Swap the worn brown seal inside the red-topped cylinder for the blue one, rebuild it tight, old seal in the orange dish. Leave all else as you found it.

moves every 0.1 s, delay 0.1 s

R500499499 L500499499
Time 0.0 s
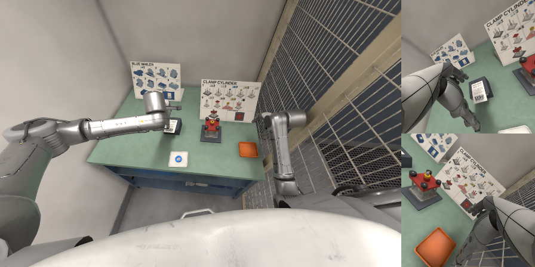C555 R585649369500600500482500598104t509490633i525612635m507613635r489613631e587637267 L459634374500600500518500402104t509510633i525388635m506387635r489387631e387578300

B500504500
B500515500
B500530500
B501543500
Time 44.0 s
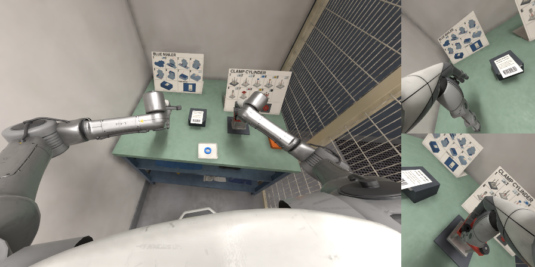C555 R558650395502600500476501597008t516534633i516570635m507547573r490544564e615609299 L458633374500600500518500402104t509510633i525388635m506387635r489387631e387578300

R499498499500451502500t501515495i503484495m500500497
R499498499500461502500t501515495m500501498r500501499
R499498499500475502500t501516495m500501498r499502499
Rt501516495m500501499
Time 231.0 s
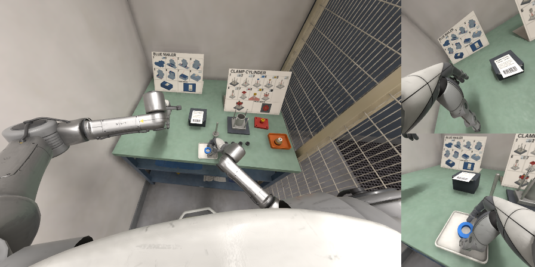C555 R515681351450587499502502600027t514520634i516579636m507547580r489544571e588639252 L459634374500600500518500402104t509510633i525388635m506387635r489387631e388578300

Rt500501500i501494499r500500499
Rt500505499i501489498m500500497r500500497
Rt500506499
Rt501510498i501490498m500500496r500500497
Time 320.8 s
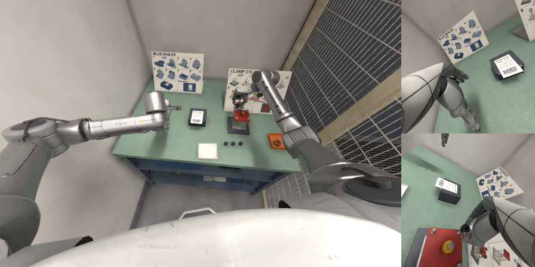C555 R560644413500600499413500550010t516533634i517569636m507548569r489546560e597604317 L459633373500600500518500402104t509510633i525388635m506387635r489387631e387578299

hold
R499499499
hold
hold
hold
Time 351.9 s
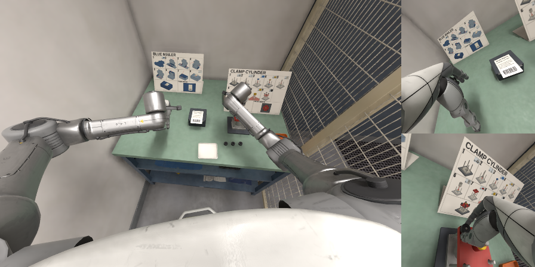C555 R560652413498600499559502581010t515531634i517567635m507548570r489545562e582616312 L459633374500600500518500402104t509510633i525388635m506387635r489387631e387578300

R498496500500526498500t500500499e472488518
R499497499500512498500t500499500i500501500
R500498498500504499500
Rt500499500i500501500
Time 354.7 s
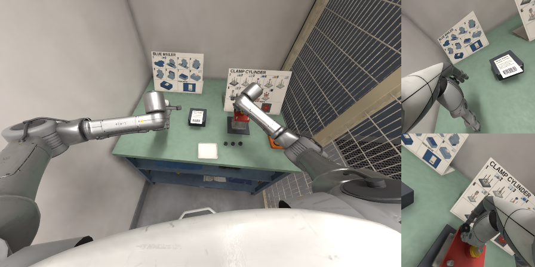C555 R560651413499600499514501599009t516532634i517568635m507547573r489544564e600610309 L458633373500600500518500402104t509510633i525388635m506387635r489387631e387577300

R497497500501556498500t501516495i502485495m500500497r500501497
R497496500501550498500t501509498i501493498m500500499r500500499
R497496500500538498500t500501500i500501500m500500502r500499502
Rt500501500i500501500
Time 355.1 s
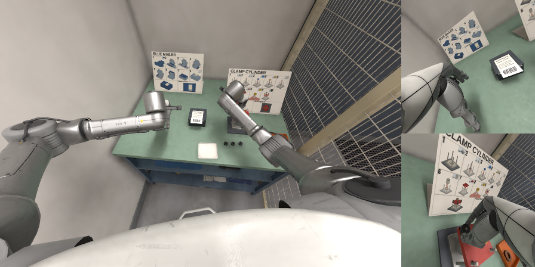C555 R560651413499600500581501559011t515530634i517568635m507547571r489544562e575614316 L459633374500600500518500402104t509510633i525388635m506387635r489387631e388578300

R498497500500495499500t500500499i500501500
R500498499500473499500e527502491
R501499498500456500500t500499500i500501500
R501499497500448500500t499497500i500502500
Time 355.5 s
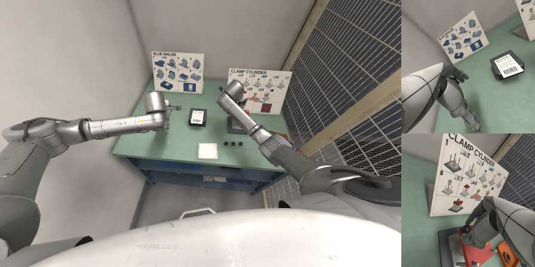C555 R560651413500600499566500575013t515530633i517570635m507547572r489544564e579614315 L459633373500600500518500402104t509510633i525388635m506387635r489387631e388578299

R501499498500445501500e552490486
R500499499500445501500t500499500m500500501r500500501
R500499499500445502500i500502500m500500502r500500504
R500498498500444502500t500503500i499497500m499500508r500500507
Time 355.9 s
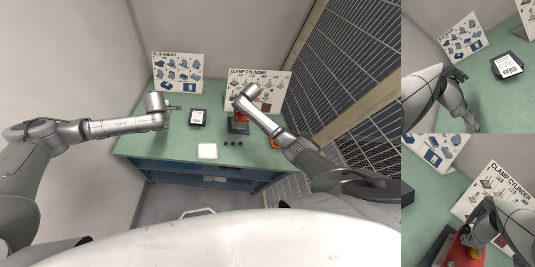C555 R560651413502600499492501600016t515527634i517572635m507547573r489544565e599611310 L459633374500600500518500402104t509510633i525388635m506387635r489387631e387578300

R500497498500444502500t500504500
R501497499500451503500i500496500r500500503
R501496500500462503500t500503501i500499500m500500501
R500496499500482502500t500500501
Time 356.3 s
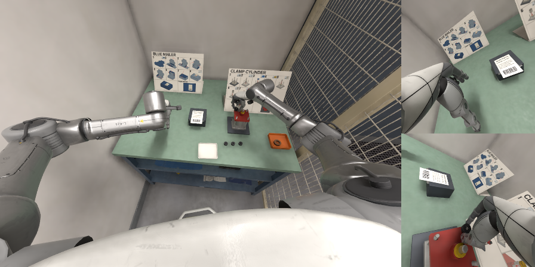C555 R560652413501600500426501568012t515531634i516571636m506547580r489544571e611596315 L458633374500600500518500402104t509510633i525388635m506387635r489387631e387578300

R499497499500506501500t500504499i501493498m500500499
R499498498500528500500t501511496i502487496m500500497r500500497
R498498498500543500500t501516495i502483495m500500496
R498498498500552500500t501515496r500500497
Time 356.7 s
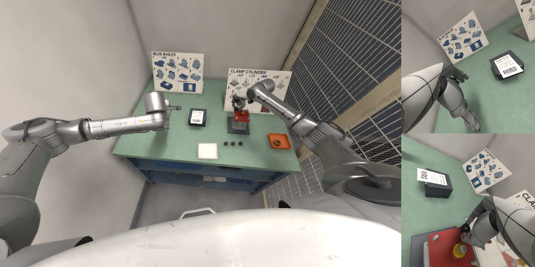C555 R560651413501600499439501579009t516533634i517569635m507547578r489544569e612596314 L459633373500600500518500402104t509510633i525388635m506387635r489387631e387578299

R498498498501555500500t501515496i502483495m500500497r500500497
R498498499502556500500t501514496m500500497r500500497
R498498499501556499500t501515496m500500497r500500497
R498498499500556499500t501515495m500500497r500501497
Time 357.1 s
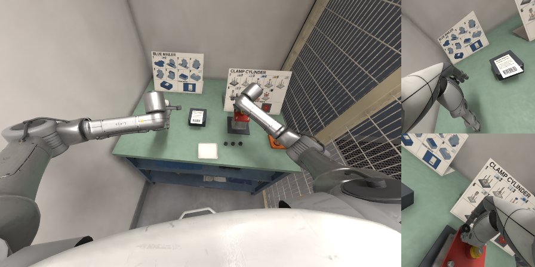C555 R560651413499600499514501599009t516532634i516568635m507547574r490544565e602609309 L459633374500600500518500402104t509510633i525388635m506387635r489387631e387578300

R498498500500556498500t501516495m500500497r500501497
R498498500500549498500t500508498i501492498m500500499r500500499
R497497499500539498500t500501500i500501500m500500502r500499502
R498497499500519498500t500501500i500501500
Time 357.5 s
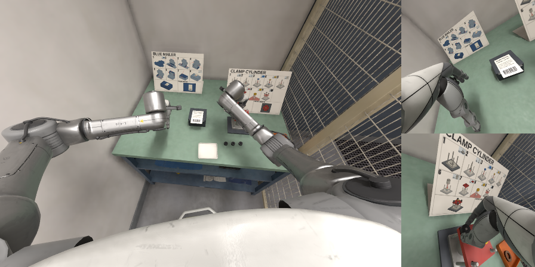C555 R560651413498600500577501564010t515531634i516568635m507547571r490544563e580614315 L459633374500600500518500402104t509510633i525388635m506387635r489387631e388578300

R499498499500495498500t500500499i500501500
R500499499500473499500t500499500e527502491
R500499498500456500500i500501500
R501499498500448500500t500497500i500503499
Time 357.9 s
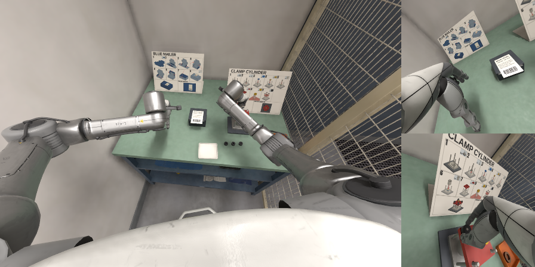C555 R560651413500600500566500575013t515530634i516570636m507547573r489544565e580614315 L459633373500600500518500402104t509510633i525388635m506387635r489387631e388577300

R501499498500445501500i500503500e552488486
R500499498500444501500m500500501r500500501
R500498498500444502500m500500502r500500504
R500498499500445502500t501504500i500497500m500500507r500500506
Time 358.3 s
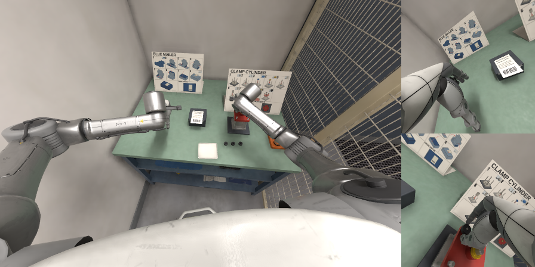C555 R559652413502600499492501600017t515527634i517574636m507547574r489544566e601610310 L459633374500600500518500402104t509510633i525388635m506387635r489387631e387578300

R501498499500445502500i500495500m500500506
R501497499500451502500i500494500
R501496500500462502500t501503501
Ri500499499
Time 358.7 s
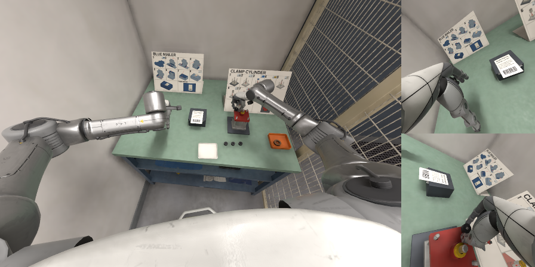C555 R560652413501600500427501568012t515531634i516570636m507547580r489544571e612595315 L458634374500600500518500402104t509510633i525388635m506387635r489387631e387578300

R499497499499506501500t500503499i501493498
R499498498499527501500t501510497i502488497m500500497r500500498
R499498498500542501500t501516495i502482495r500500497e495526484
R499498498501550500500t501516495i502482494m500500496r500500497
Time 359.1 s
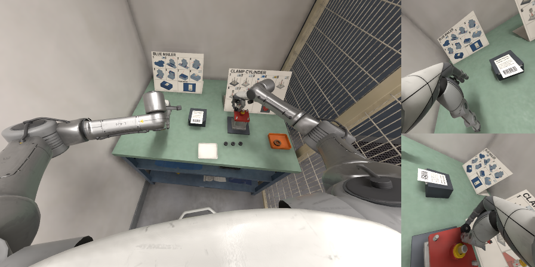C555 R560651413500600499438501579010t516532634i517569636m507547579r489544570e613594315 L459634373500600500518500402104t509510633i525388635m506387635r489387631e387578299

R498498499501554499500t501516495i503481494m500500497r500500497
R498498499501555499500t501516495m500500497r500500497
R498497499501556499500t501516495m500500497r500500497
R498498499501556499500t501517495m500500497r500500497
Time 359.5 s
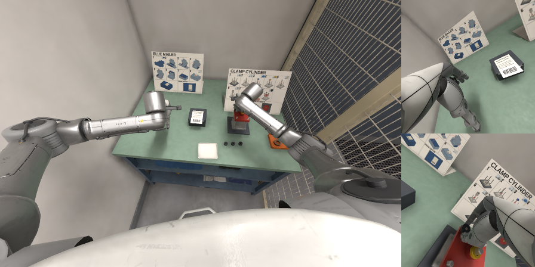C555 R560651413499600499512501599009t516532634i517568636m507547575r490544566e603608310 L459633373500600500518500402104t509510633i525388635m506387635r489387631e387578300

R498498499500556498500t501517495m500500497r500501497
R498497499500550498500t501510497i501491497m500500499r500500499
R498497499500540498500t500501500i500499500m500500502r500500502
R498497499500526498500t500501500i500501500e470491517
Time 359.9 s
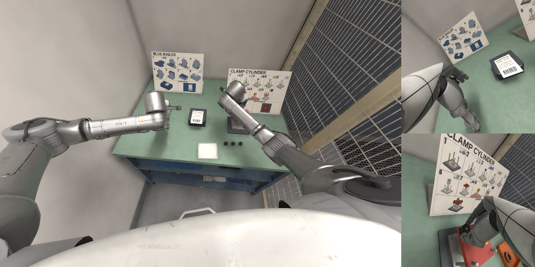C555 R560651413499600500576501565010t515531634i517567636m507547572r490544563e581613315 L459633373500600500518500402104t509510633i525388635m506387635r489387631e388578300

R498498499500513499500t500500499i500501500
R499498499500504499500t500500499i500500499
Rt500499500i500501500
Rt499496500i500504500
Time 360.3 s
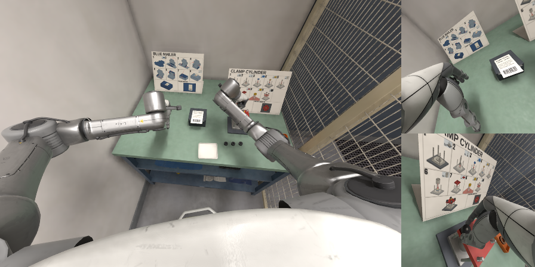C555 R560651413500600500586500550013t515530634i517570636m507547574r489544565e574612318 L459633373500600500518500402104t509510633i525388635m506387635r489387631e387578300

hold
R500495499t500498500i500503500m500500501r500499501
R500488499m500500502r500499504
R501481497500499500500t500499501i500502500m500499504r500500504
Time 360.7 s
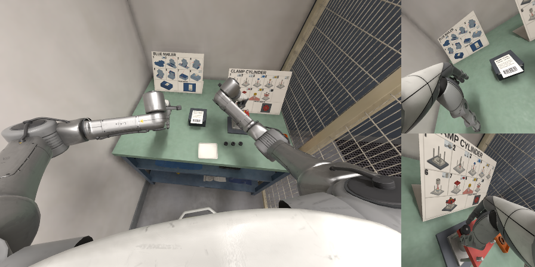C555 R560650413500600500586500551018t515526634i517574636m507547575r490543566e574611319 L459633373500600500518500402104t509510633i525388635m506387635r489387631e388578300

R501476493500497500500t500499500r500500504
R502476487500495500500m499500502
R502479478500492500500m499501502
R503484469499489500500i499500500r500500501e524510483
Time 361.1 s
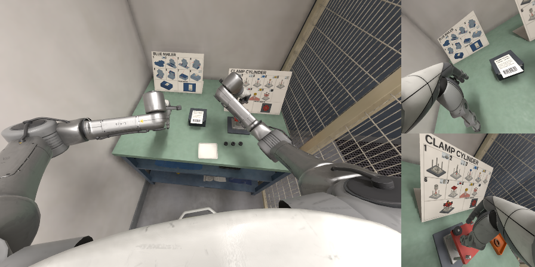C555 R560641409500600501583500555019t514526634i517576636m507547578r490543571e577611318 L459633373500600500518500402104t509510633i525388635m506387635r489387631e388578300

R504490462499485500500
R505496460499482500500m500500501
R505502461499481500500
R504506464499481500500
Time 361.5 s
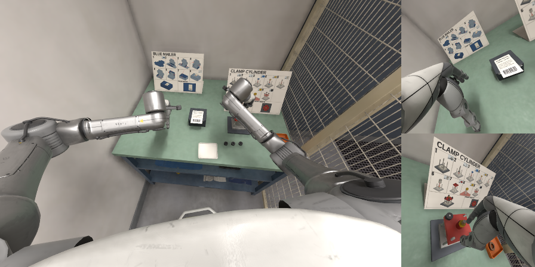C555 R562637394500600501569499573020t514525634i516576636m506547580r490543571e589617308 L459633374500600500518500402104t509510633i525388635m506387635r489387631e387577300

R503510465499481500500
R503512468499481501500e530504467
R503515469499481501500e531501467
R503518470500481501500
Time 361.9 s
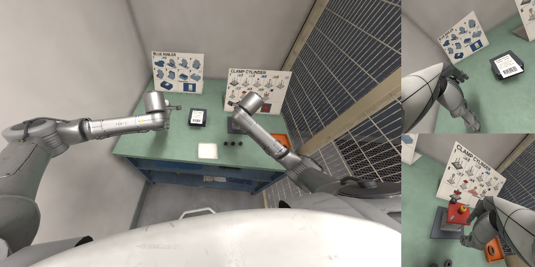C555 R564642381500600500546500589020t514525634i516576636m506547580r490543571e602622293 L459633374500600500517500402104t509510633i525388635m506387635r489387631e387578300

R503523472500481500500
R503527474500481500500
R502532477499481501500
R502537480499482501500
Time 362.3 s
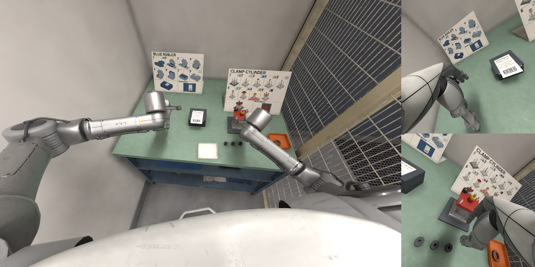C555 R565652370501600500519500598020t514525634i516576636m506547580r490543571e614622279 L459634374500600500518500402104t509510633i525388635m506387635r489387631e387578300

R502539485500485501500
R501537490500489501500
R500527494500493501500e503500492
R500516497e502500497
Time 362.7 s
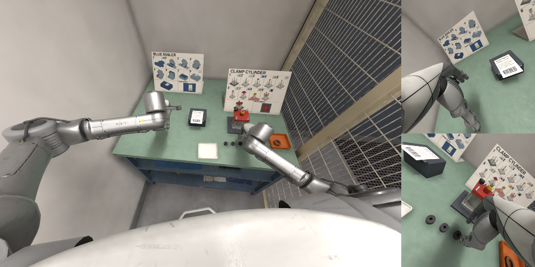C555 R566668365500600499499501600020t514525634i516576636m506547580r490543571e619621269 L458633374500600500518500402104t509510633i525388635m506387635r489387631e387578300

R500507499501499500500
hold
hold
hold
hold
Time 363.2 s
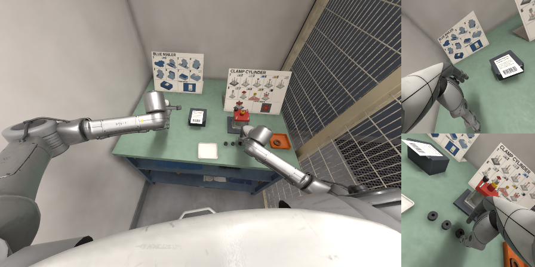C555 R566671365500600500498500600020t514525634i516576636m506547580r490543571e620621268 L459633374500600500518500402104t509510633i525388635m506387635r489387631e387578300

R500504499
R501510499
R501515499
R501516499
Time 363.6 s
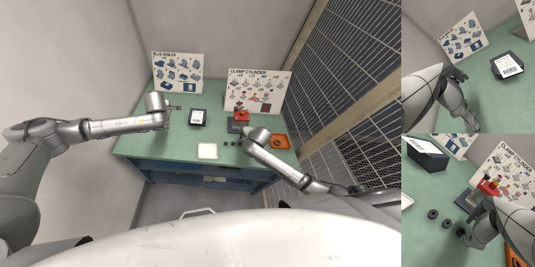C555 R566674365500600500498500600020t514525634i516576636m506547580r490543571e620621267 L459633374500600500518500402104t509510633i525388635m506387635r489387631e387578300

R500514499
R500511499
R499506499
hold
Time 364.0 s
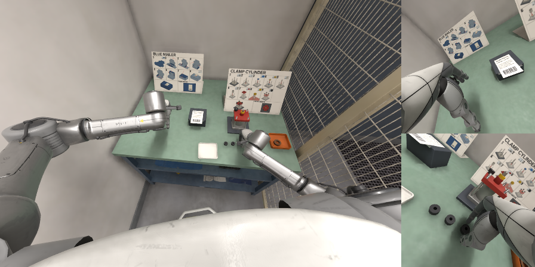C555 R567680365500600500498500600020t514525634i516576636m506547580r490543571e618623266 L459633374500600500518500402104t509510633i525388635m506387635r489387631e387578300

hold
Rt500501500i500496499
Rt501504500i500493499
Rt501508501i500494500
Rt501509500i500496500
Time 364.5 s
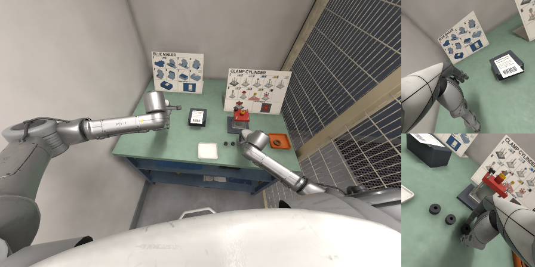C555 R566680365500600500498500600015t515528634i516572635m507547580r490543571e617623266 L459633374500600500518500402104t509510633i525388635m506387635r489387631e387578300

Rt500504500i500496500
Rt500501499
R500499499t500505498i501491498m500500498r500501498
Rt501511497i502488497m500500496r500500497
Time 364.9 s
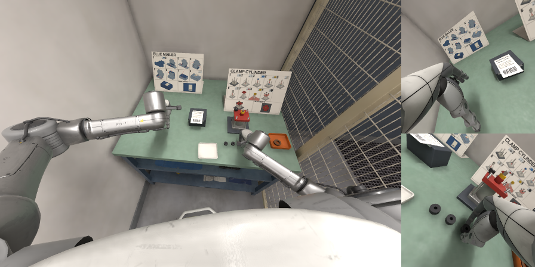C555 R566680365500600500498500600011t515531634i516570636m507547580r490543571e617623266 L459633374500600500518500402104t509510633i525388635m506387635r489387631e387578300

Rt501512497r500500497
Rt501513497i502489497m500500497r500500497
Rt501513497i501489497m500500497r500500497
Rt501512497m500500497r500500497
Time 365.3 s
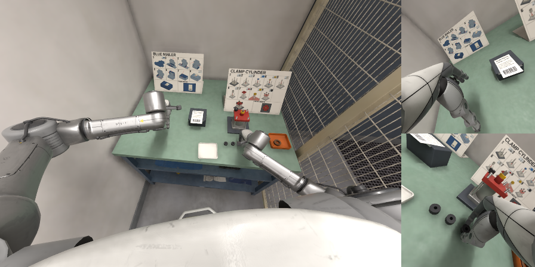C555 R566680365500600500498500600010t515532634i517568636m507547575r489544567e617623266 L459633374500600500518500402104t509510633i525388635m506387635r489387631e387578300

Rt501512497m500500497r500500497
Rt501512497m500500497r500501497
Rt501512497m500500497r500501497e487510495
Rt501512497m500500497e472521487
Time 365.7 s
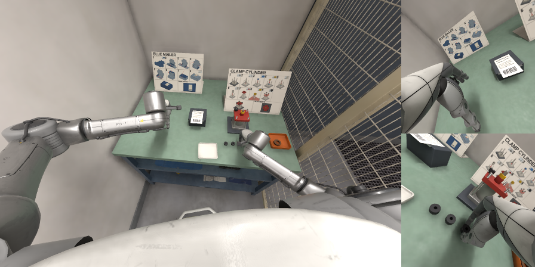C555 R566680365500600500498500600010t515532634i516569636m507547571r489544563e616625265 L458633374500600500518500402104t509510633i525388635m506387635r489387631e387578300

R499499499t501512497m500501497r500501498e463525484
Rt501512497e459524485
Rt501512497r499501499e456522487
R500499499t501512497r499501499e454520489
